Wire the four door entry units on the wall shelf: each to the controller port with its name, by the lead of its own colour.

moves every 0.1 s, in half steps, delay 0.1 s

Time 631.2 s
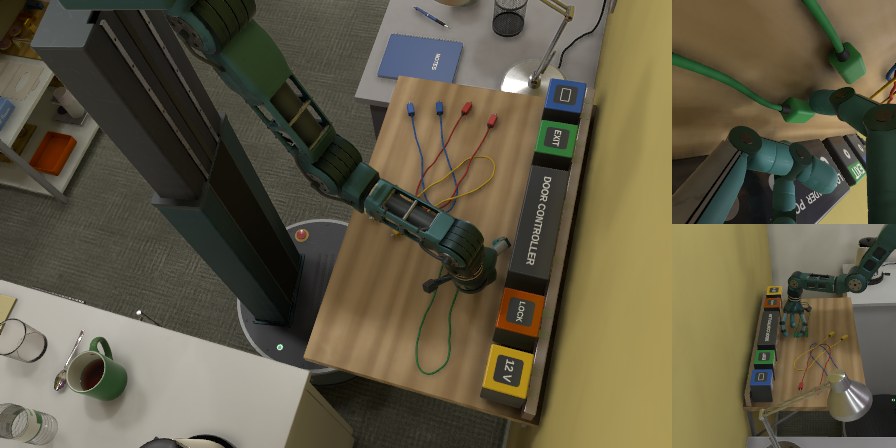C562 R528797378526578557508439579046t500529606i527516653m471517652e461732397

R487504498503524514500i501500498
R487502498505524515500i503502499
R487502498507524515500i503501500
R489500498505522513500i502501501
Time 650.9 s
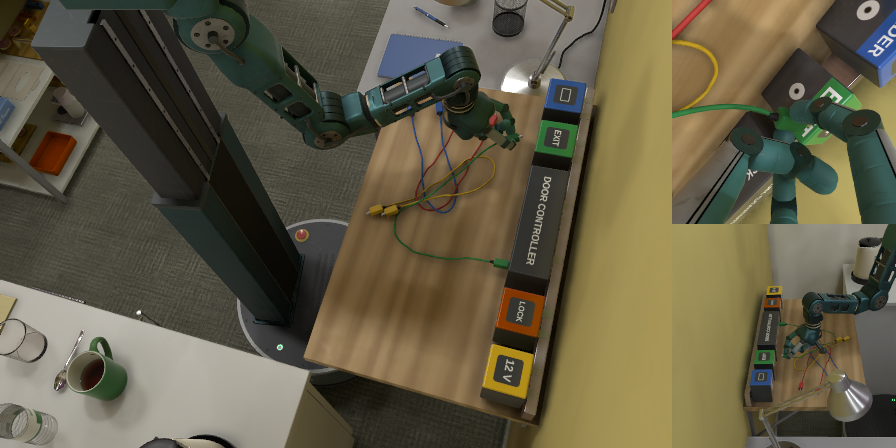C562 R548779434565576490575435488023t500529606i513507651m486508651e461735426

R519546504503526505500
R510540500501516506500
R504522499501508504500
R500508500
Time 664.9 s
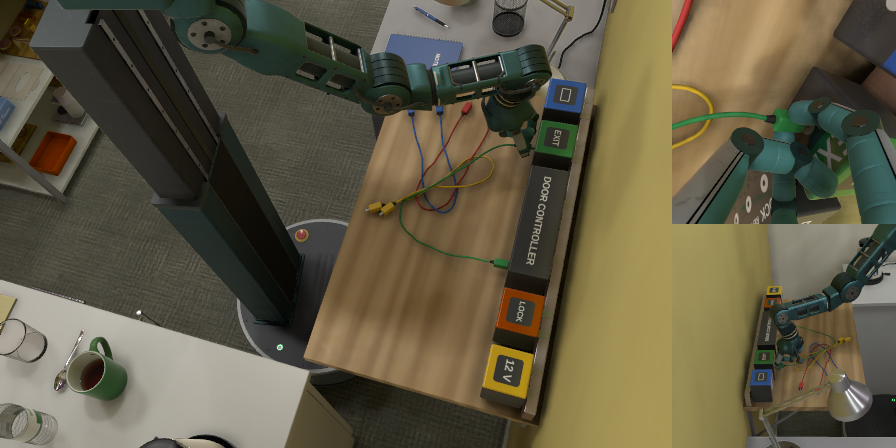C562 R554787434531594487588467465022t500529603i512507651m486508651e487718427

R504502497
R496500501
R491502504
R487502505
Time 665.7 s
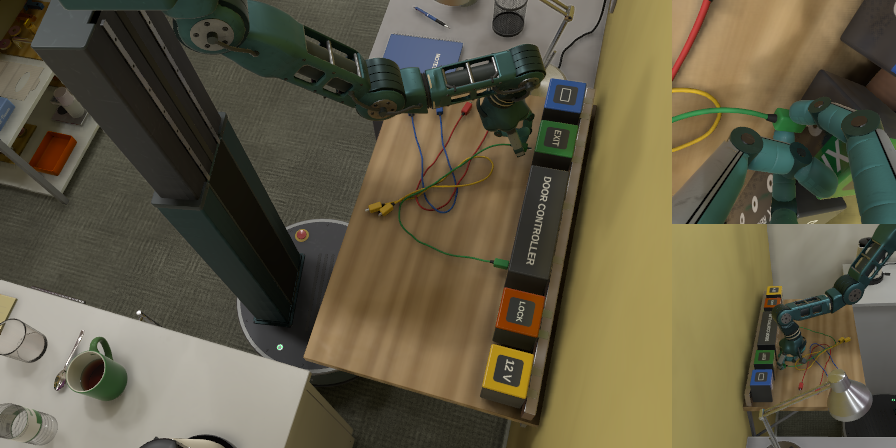C562 R551787435531594487587466465023t500528603i512507651m486508651e484721427

R505500497
R507500496
R507498496
R506498499
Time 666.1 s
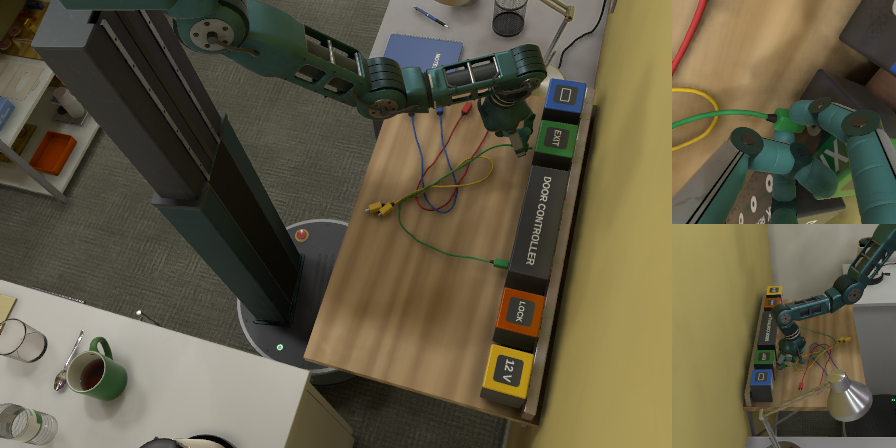C562 R552787435531594487587466465023t500529603i512507651m486508651e485720427

R506498499
R508500498
R507500496
R507500496
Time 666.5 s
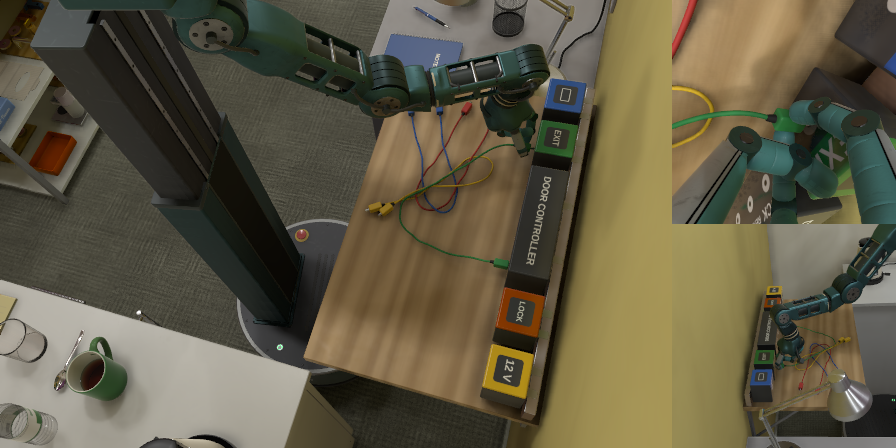C562 R554787434531594487587466465023t500529603i512507651m486508651e486719427

hold
hold
hold
R504500497
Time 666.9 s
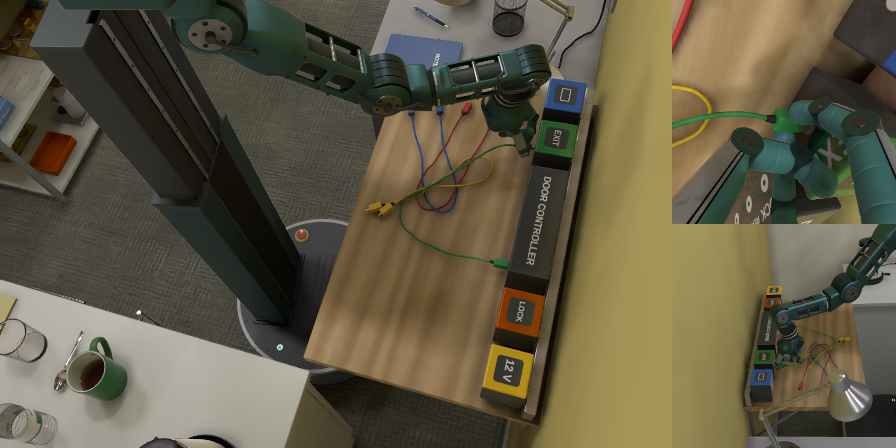C562 R554787434531594487587466465023t500529603i512507651m486508651e487719427

R502500498
R502500500
R502498500
R504498499
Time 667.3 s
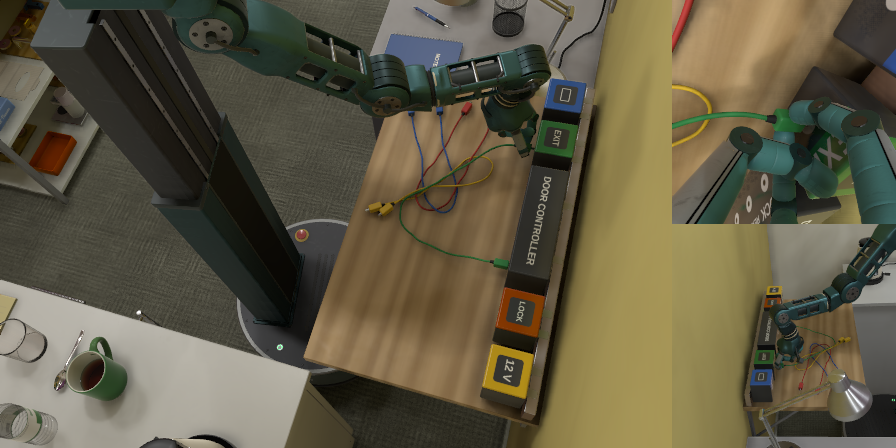C562 R554787434531594487587466465023t500529603i512507651m486508651e486719427

R505500497
R507502496
R508502498
R508502498
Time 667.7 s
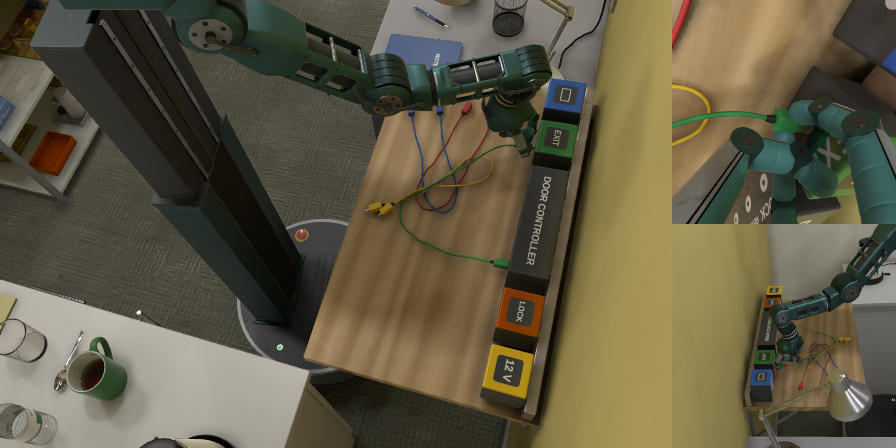C562 R554787434531594487587466465022t500528603i512507651m486508651e487719427

hold
R507500496
hold
hold
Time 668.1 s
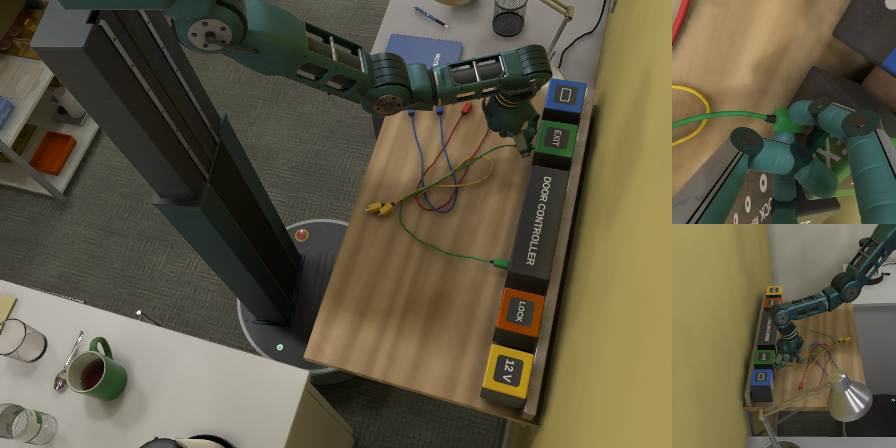C562 R554787434531594487587466465023t500529603i512507651m486508651e487718427

R506502499496500491500
R506504499495500483500
R504506499493500477500
R504504499491502475500
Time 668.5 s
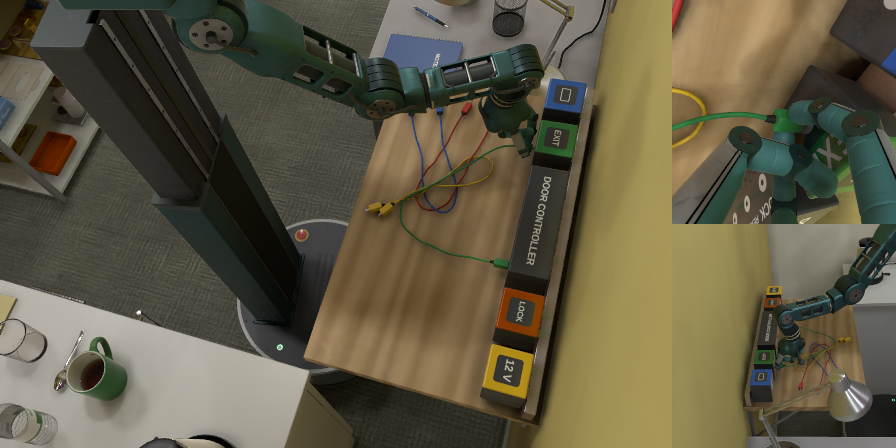C562 R554788434540590484584457466022t500529603i512507651m486508651e481723428

R506504499491502475500
R508504498493500477500
R509502496495500483500
R513500495496500489500
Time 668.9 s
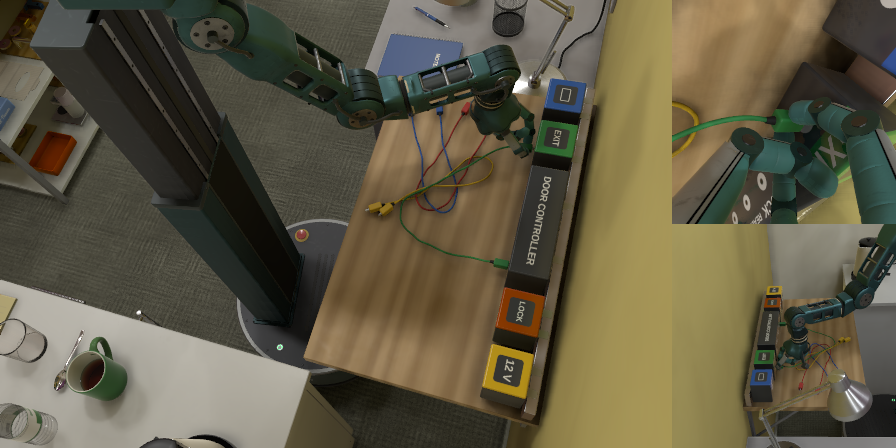C562 R554788434552583479577444468022t500529603i512507651m486508651e474728428

R517500495
R517500495
R517498495
hold
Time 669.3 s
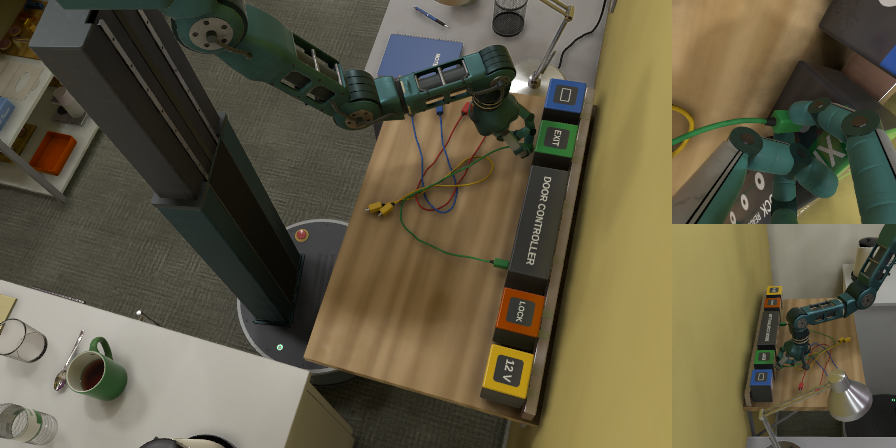C562 R555788434554581478575442469022t500529603i512507651m486508651e473729428

hold
hold
R513498495
R515496495
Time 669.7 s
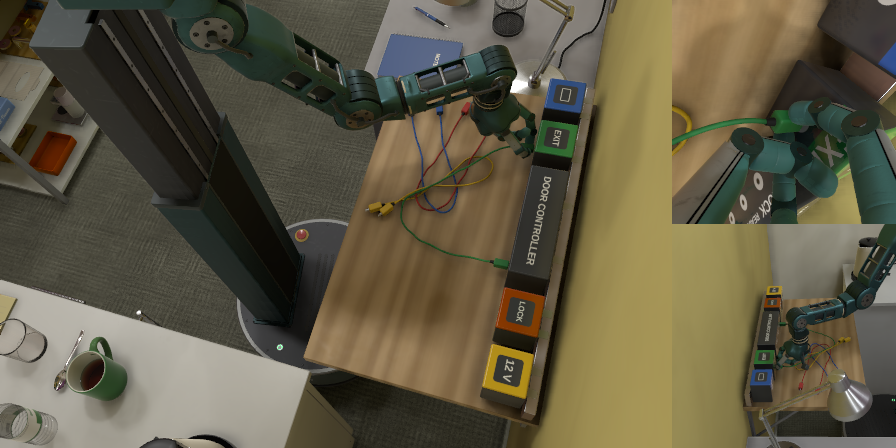C562 R555788434554581478575442469022t500528603i512507651m486508651e473729428

R517496495
R517498495
hold
hold
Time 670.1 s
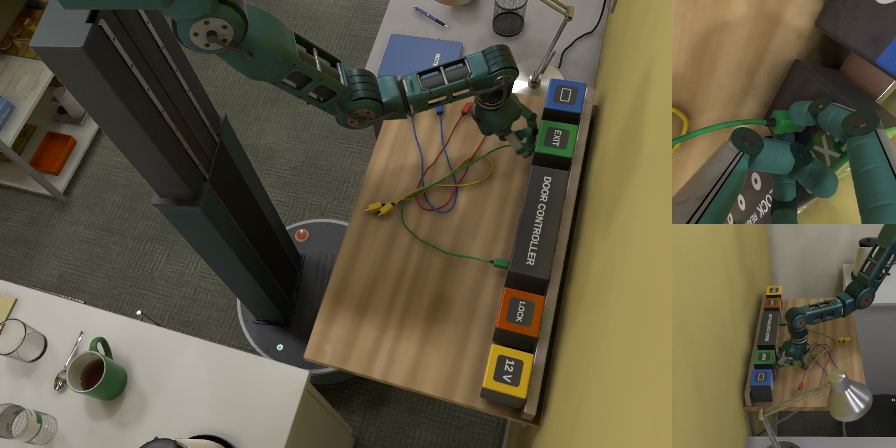C562 R556788434554582478575442469022t500529603i512507651m486508651e474728428

R509498496
R505498497
R502500500
R500500500
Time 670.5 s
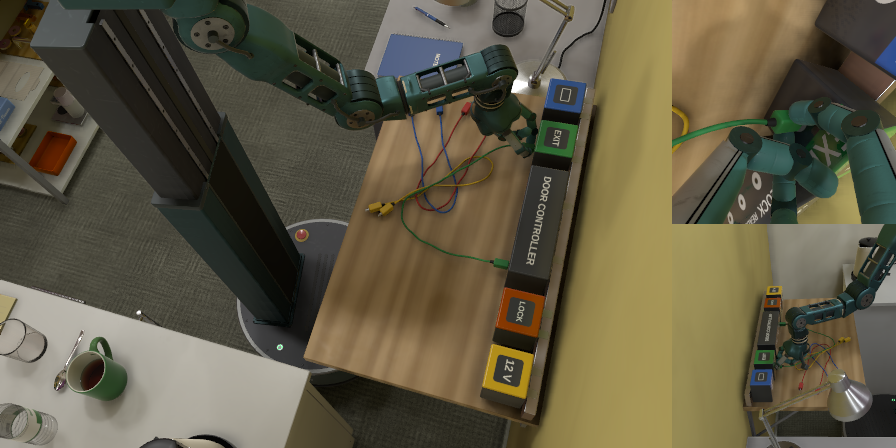C562 R555788434554581478575442469022t500529603i512507651m486508651e473729428

R500500500
R500500500
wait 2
Ri506504499m494504499
hold
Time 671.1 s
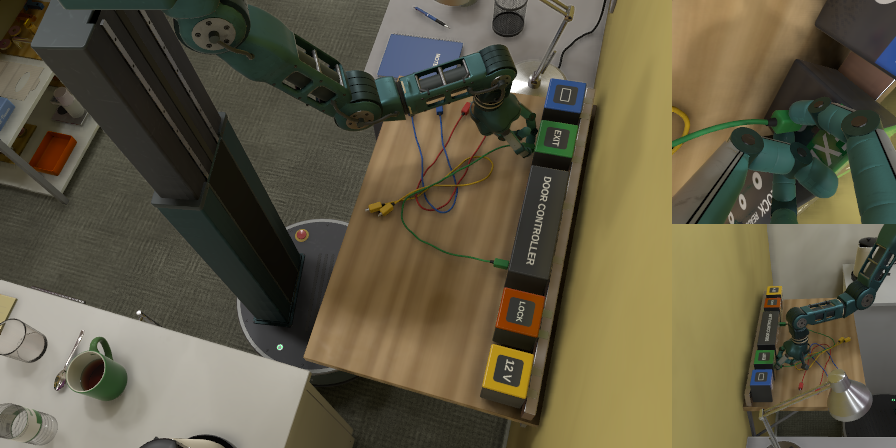C562 R555788434554581478575441469024t500529603i513508651m485509651e472729428

Rt500500501i506504499m494504499
Rt500501502i508505501m494504501
Ri504502501m498501501
Rt500501503i502501503m500500502
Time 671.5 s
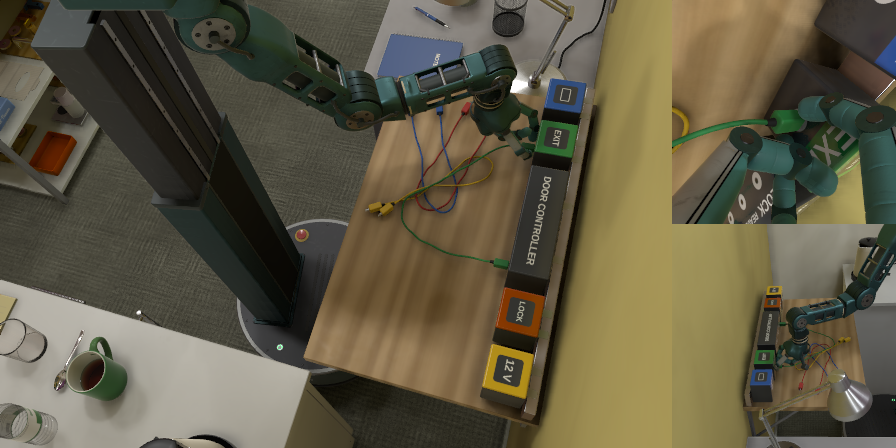C562 R555788434554581478575441469036t500529605i520512650m478513651e472729428

Rt500500501i500500502m502499501
Rt500500501i499499503
Ri500500502
R502500498
Ri503502501
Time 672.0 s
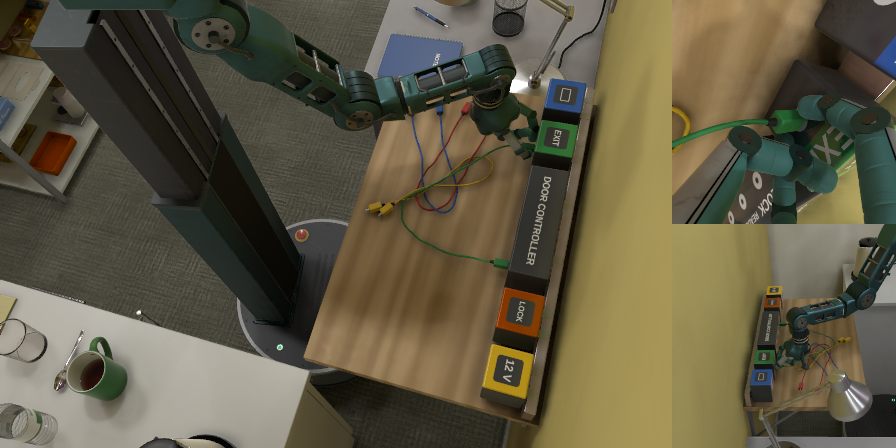C562 R555788434555581478575441469033t500530607i519511653m479512652e472729428

Ri504502500
R502498498500498500500i505503498
R496488499500490500500i506504498
R490478500500480500500i506504499
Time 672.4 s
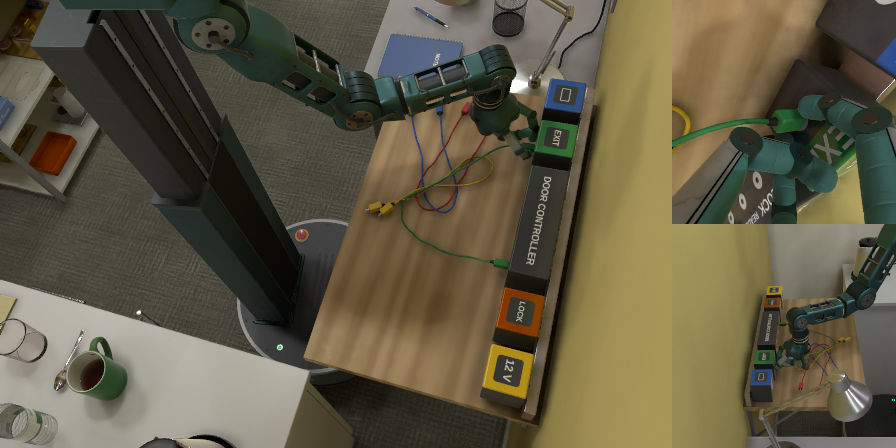C562 R555787434555581479575441470035t500530607i521512651m480512652e472730428

R484476503500472498500i502501500
R479478506500466498500i497499501
R474484511500462500500
R471490516500462500500i496498501
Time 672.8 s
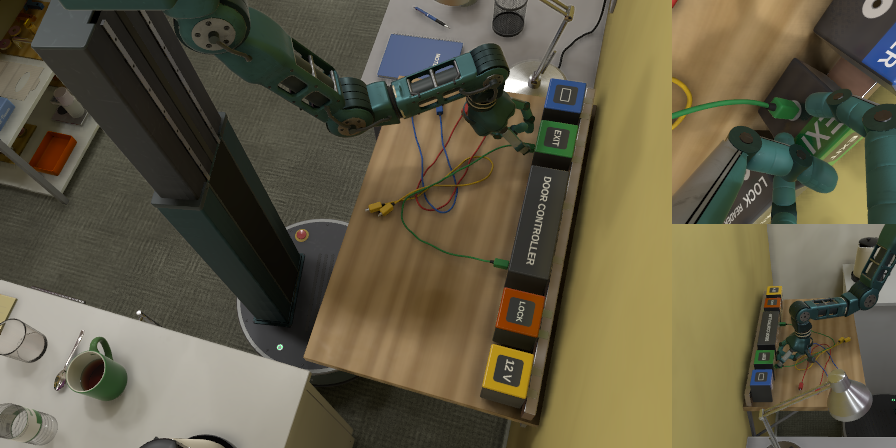C562 R552782435559580492579441488037t500530607i523514652m480512652e466732426

R472494522500462498500m500500501
R475496527500462498500
R477500529500462500500
R478502531500462500500
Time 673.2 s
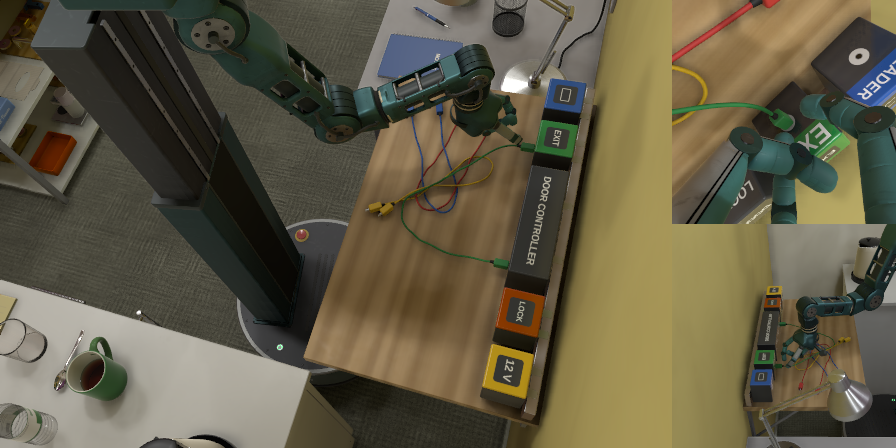C562 R546781440559580509579440511035t500530607i521512652m479512653e461735426

R480504533500462498500
R482508532500462498500
R486512531500462498500
R489516527500462500500
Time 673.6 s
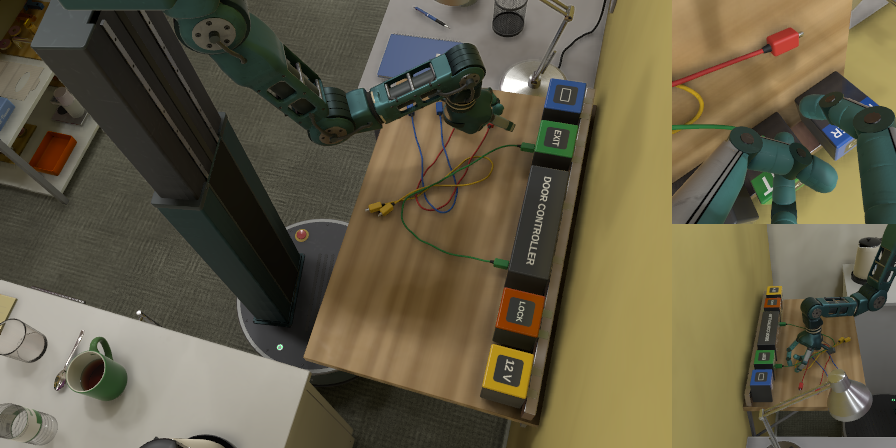C562 R542782447556579523574439530034t500530607i520512652m479512653e459736426

R492518522500462500500
R495518517500464498500
R496520511502466498500
R497518507502470500500
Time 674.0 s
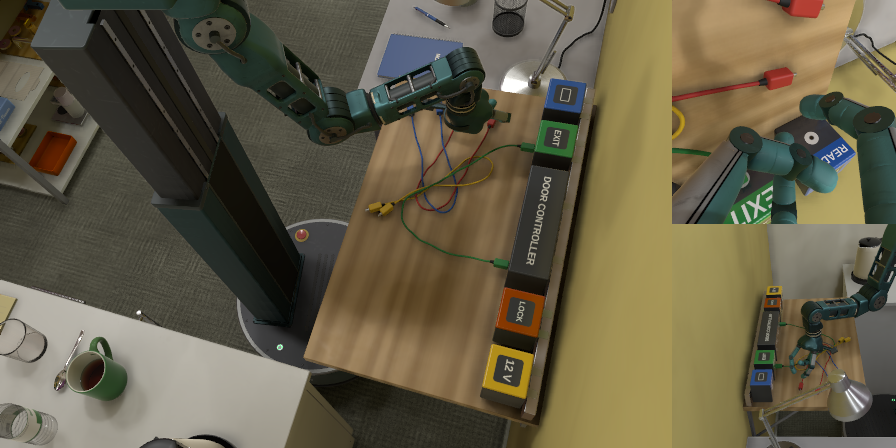C562 R540786453547579540560439551035t500530607i520512652m479512653e459736426

R499510504500482500500
R500504502
hold
hold
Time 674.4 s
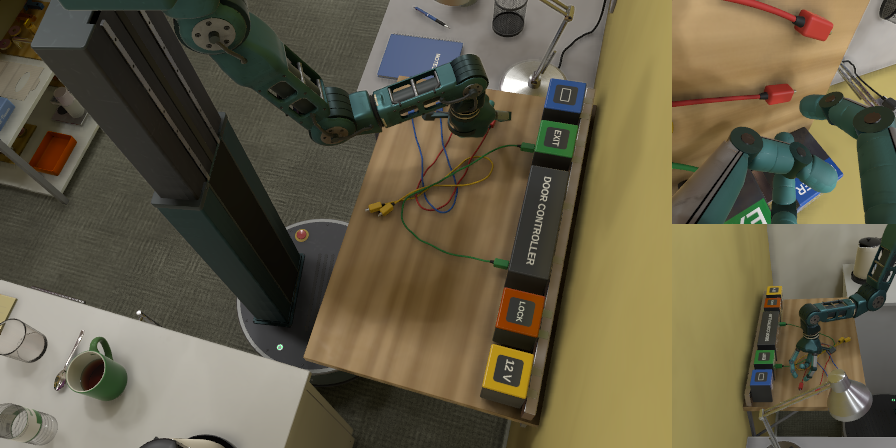C562 R539788454542579545554438558034t500530607i520512652m479512653e460735426

hold
hold
R500498500
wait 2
R498500502
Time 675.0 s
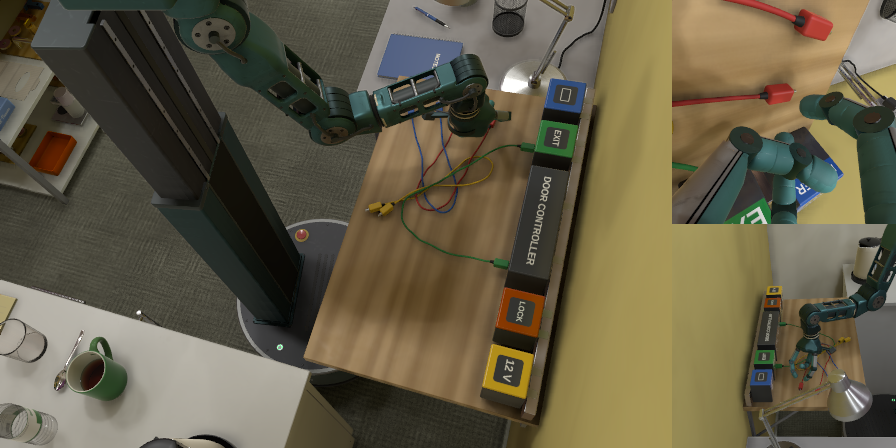C562 R539788454542579545554439557034t500530607i520512652m479512653e460735426

hold
R500500500
Ri508505500m492505500
hold
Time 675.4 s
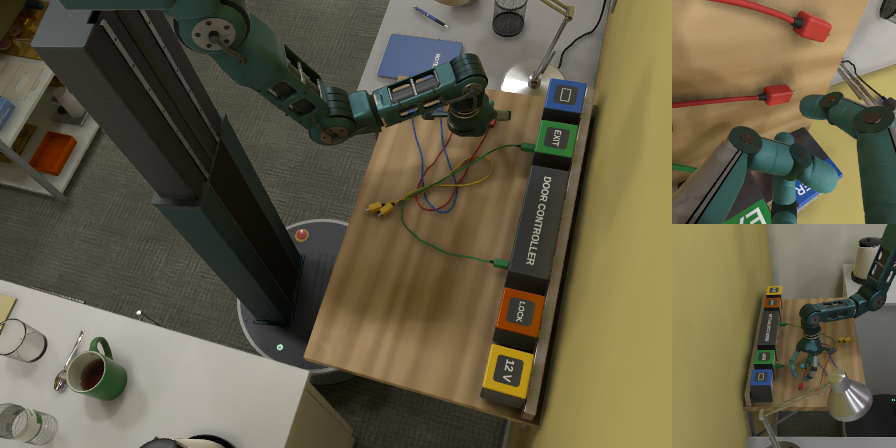C562 R539788454542579545554439557037t500530607i522513652m478513653e460735426

hold
hold
hold
hold
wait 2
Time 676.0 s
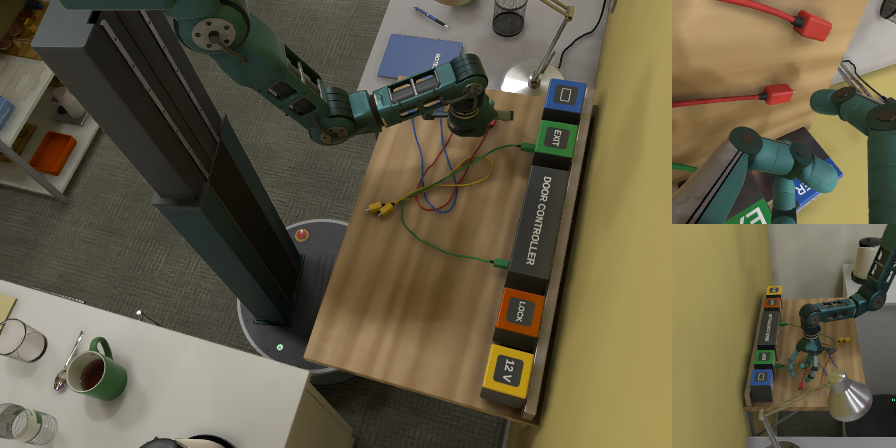C562 R539788454542579545554438557047t500530607i528516652m471516653e460735426

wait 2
R503516504500498500500
R505534507
R505542505500498500500
R502540502
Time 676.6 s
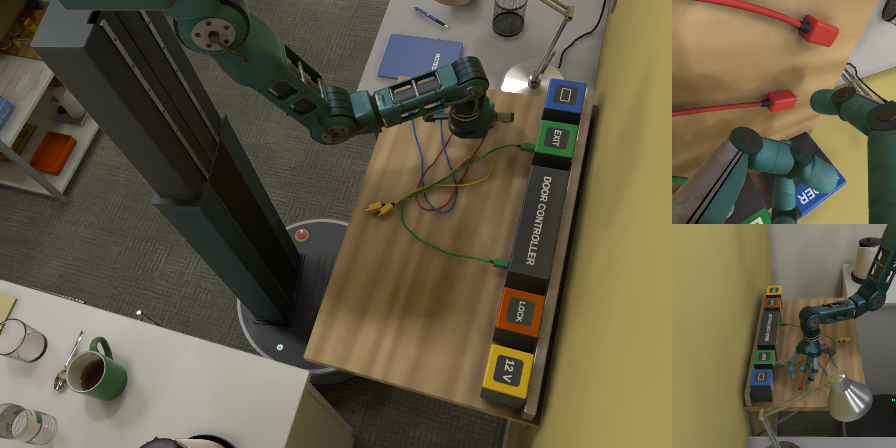C562 R540792455542579545553439558047t500530607i528516652m471517653e460735426

R502526500
hold
hold
hold
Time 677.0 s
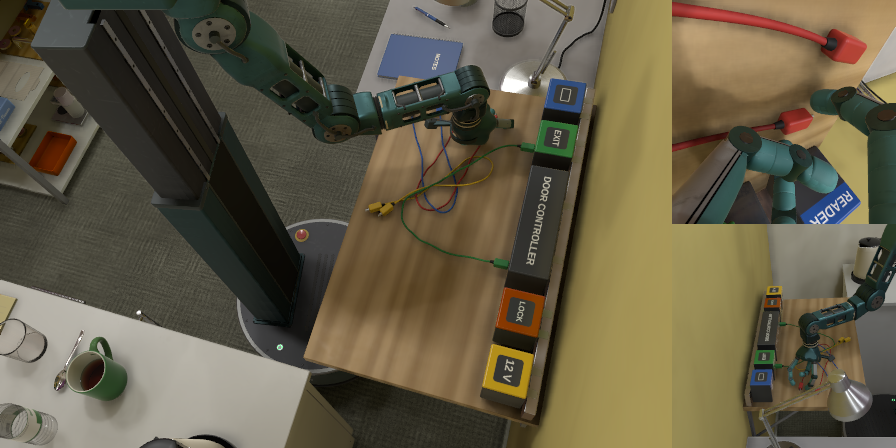C562 R540797455542579545553438558047t500530607i528516652m471517653e461735426

Ri492495501m508495500
Rm508495501
Ri490494498m511494498
Ri488493497m512493497
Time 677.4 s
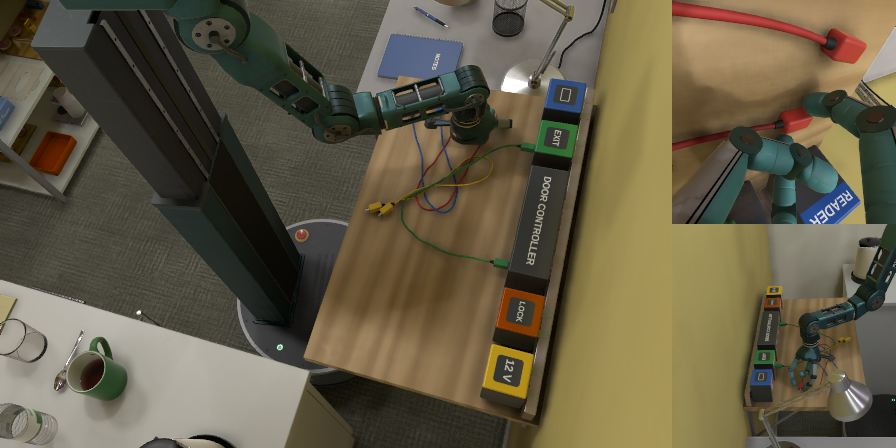C562 R540797455542579545553439558035t500530607i521512653m479512653e461735426

Ri488493496m512493496
Ri489494496m511494496
Ri488493495m512493495
Ri488493494m512493494
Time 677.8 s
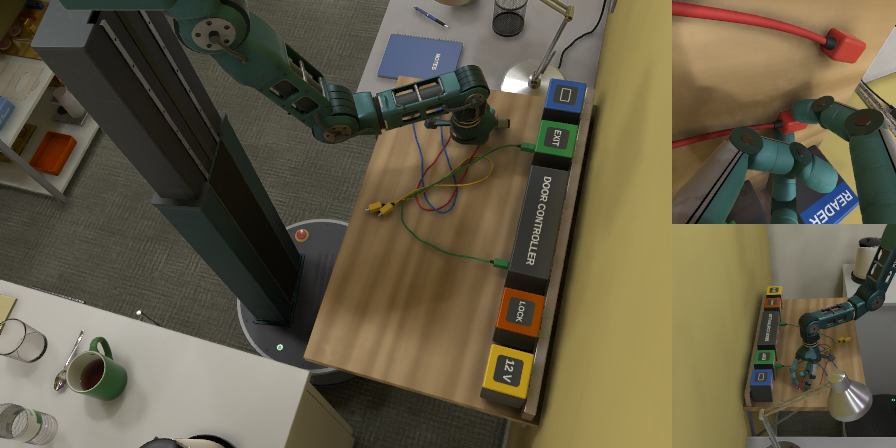C562 R540797455542579545553438558024t500530607i514508651m487508651e461735426

hold
hold
R498484498500500498500
R497464495497502496500
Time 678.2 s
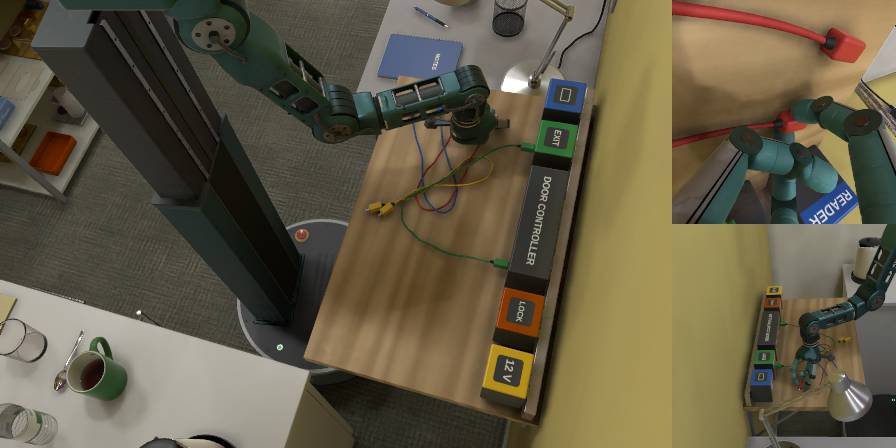C562 R540796455542579545553438558024t500530607i514508652m487508651e460735426

R492446481497508496500
R487434466497516496500
R481434447499524494500
R478442431499530494500
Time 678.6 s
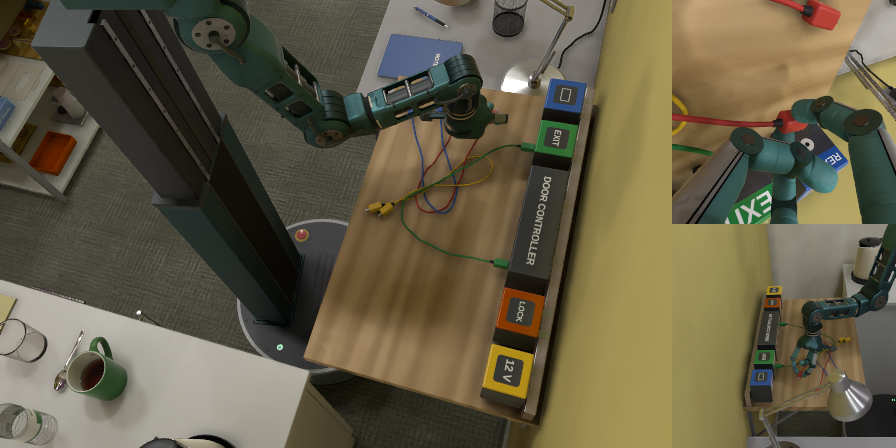C562 R538785449548578540556438555024t500530607i514508652m487508651e457736425

R473456416501534494500
R471466408501532494500
R471476404501530494500
R471484404501528496500
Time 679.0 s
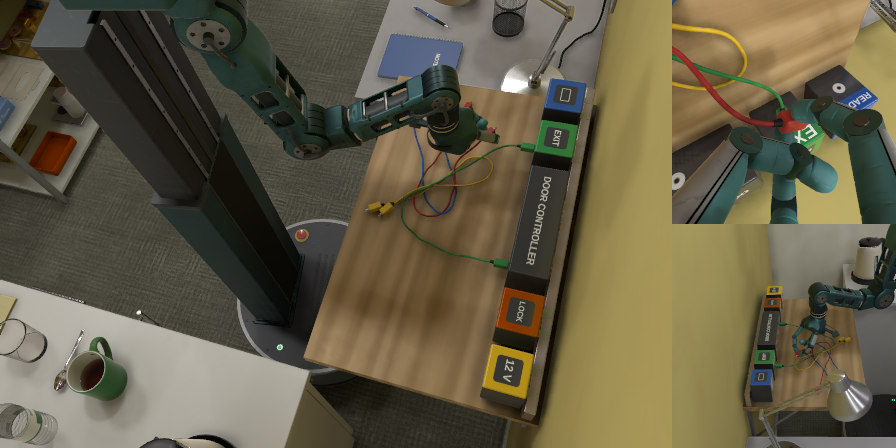C562 R532775428561575526565434539024t500530607i514508652m487507651e446740420

R471490404501526496500
R472492402501526496500
R474494401502526498500
R475496403502526498500
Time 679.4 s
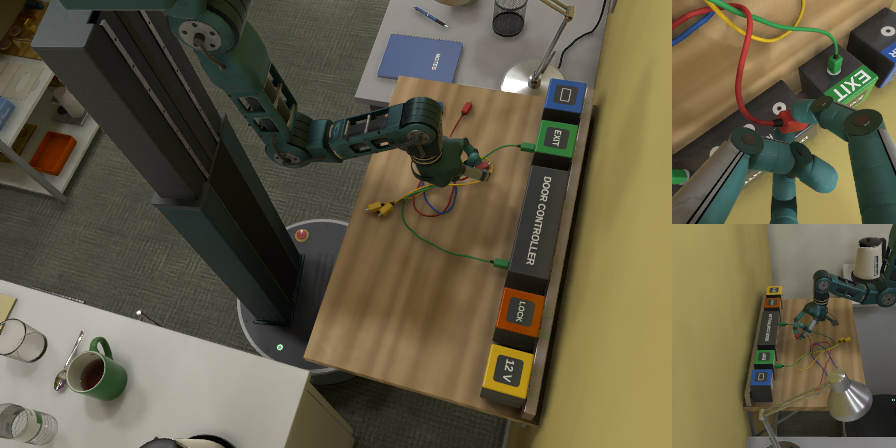C562 R527773409566573516569432526024t500530607i514508652m487507651e440740418

R475498403500526498500
R474500401500526500500
R476500399502528502500
R478502398502528502500
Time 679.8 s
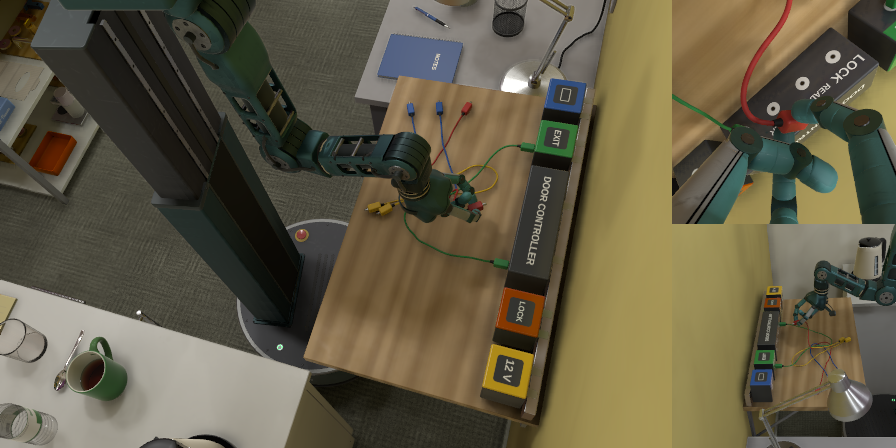C562 R521773385569573503572431509024t500530607i514508652m487507651e439740415

R482504400502528502500
R486504401502530502500
R490508400503532504500
R497512401503532505500
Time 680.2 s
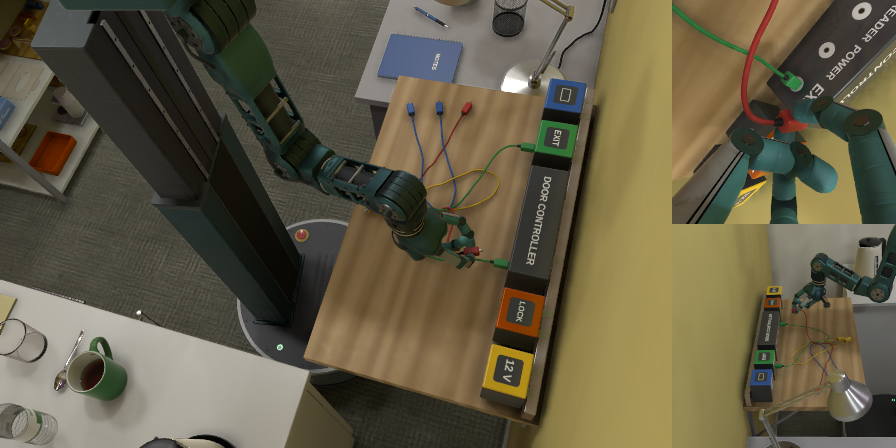C562 R517774363567574490573432492024t500530607i514508652m487507651e444739408

R507520411503532505500
R514528428503530504500
R517540452503528504500
R517546470501524506500
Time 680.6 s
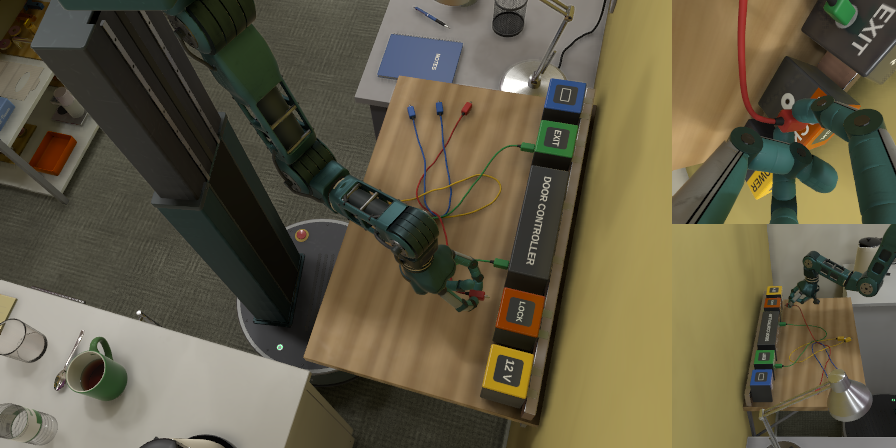C562 R519780346561576478571435474023t500530607i514508652m488507651e450736400

R513546485501516506500
R509538496503508505500
R504522499
R500508500
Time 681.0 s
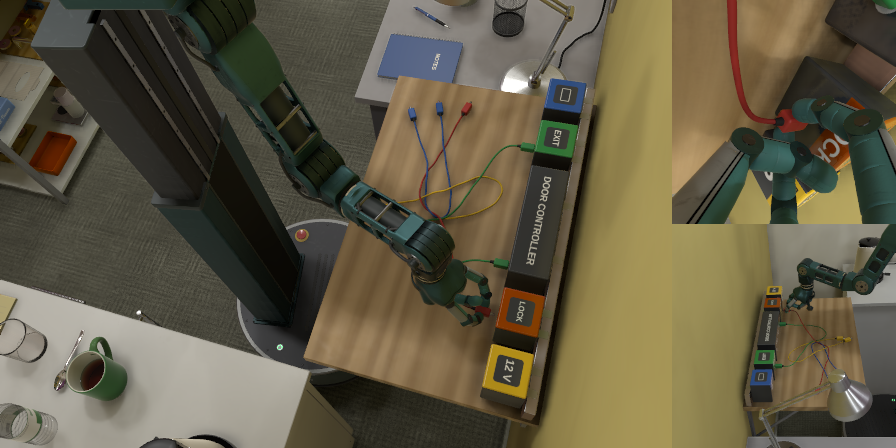C562 R521788344556579474571438467023t500530607i514508652m488507651e453735398

hold
hold
hold
hold
R502500498500492500500
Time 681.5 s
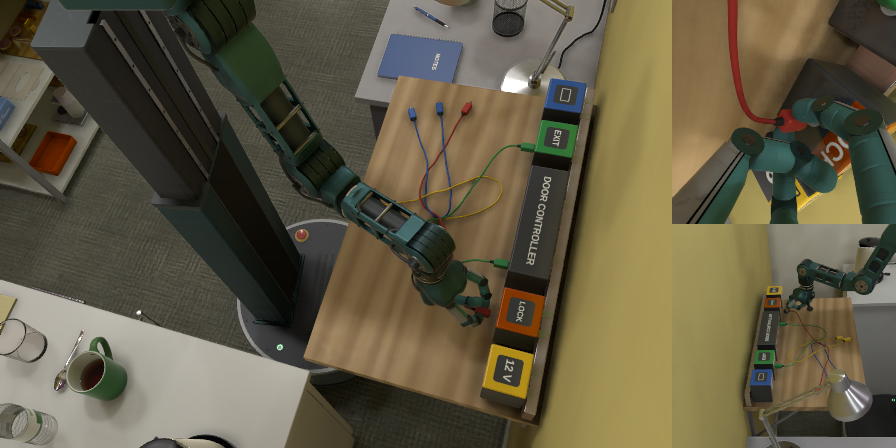C562 R521788344556579474571438467023t500530607i514508652m488507651e453735398

R501500496500486500500
R503500495500488500500
hold
R508500498
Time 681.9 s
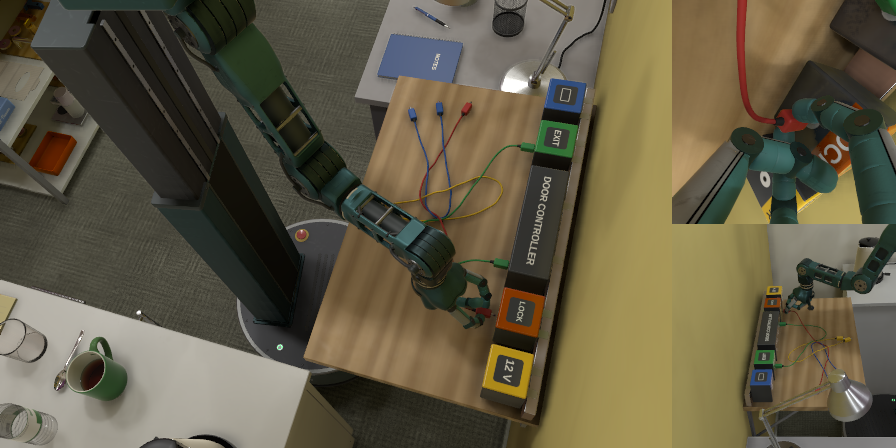C562 R522788344558579479574438472023t500530607i514508652m488507651e454734397

R510500498
R511500496
R513500495
R517498493
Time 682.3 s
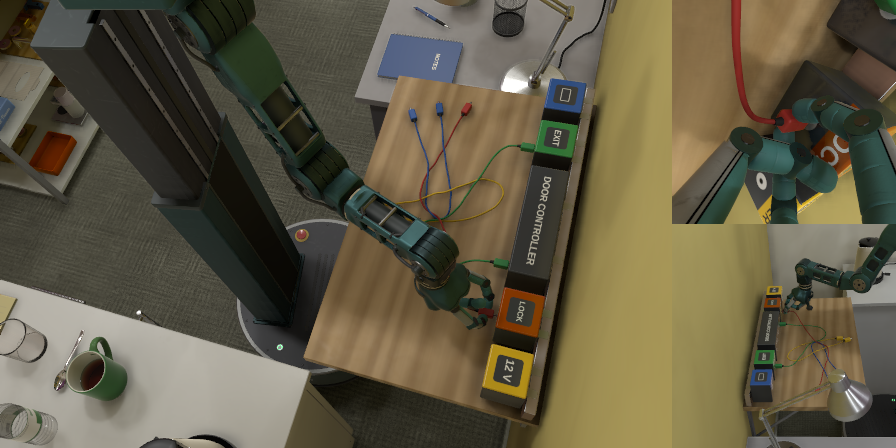C562 R523789344558579479574439472023t500530607i514508652m488507651e455734396

R520500490
R520500490
R519500492t500500499
hold
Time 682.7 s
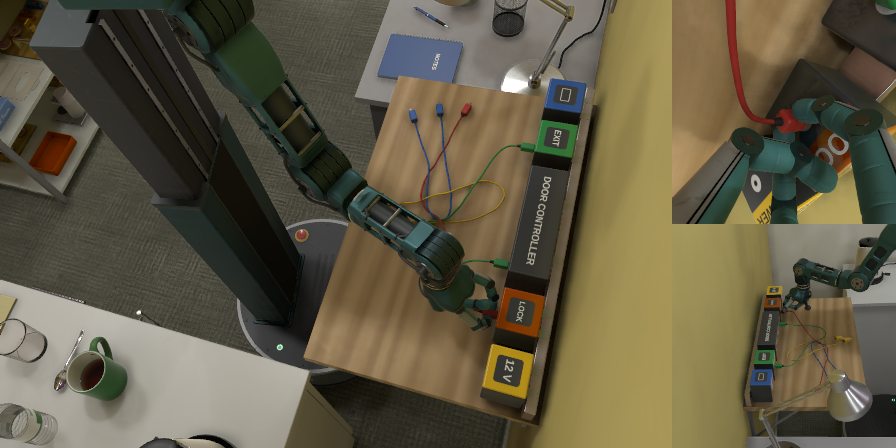C562 R525788343557579479574439472023t500530606i514508651m488507650e457732395

hold
Rt500500501
hold
Rt500499498
R509500494
